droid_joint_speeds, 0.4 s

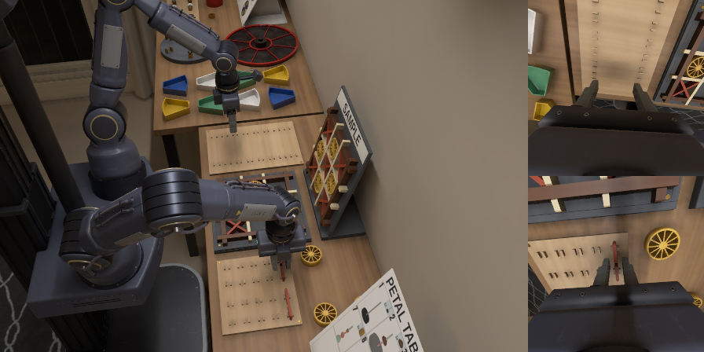R joints 11 40 17 101 -42 50 -58, 477 -198 26, 0 0 -100, 100 0 0, 22. L joints 4 16 0 112 -25 53 13, 401 274 112, 0 0 -100, 4 -100 0, 64. Torso joints 433. Base. Camera 372 -904 1073, 7 69 -72, 99 -13 -3

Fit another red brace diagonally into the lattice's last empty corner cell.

[0.00, 0.01, 0.00, -0.01, 0.00, 0.00, 0.00, 1.00, 0.00, 0.00, 0.00, 0.00, 0.00, 0.00, 0.00, 0.42, 0.000, 0.000, 0.000, 0.000]
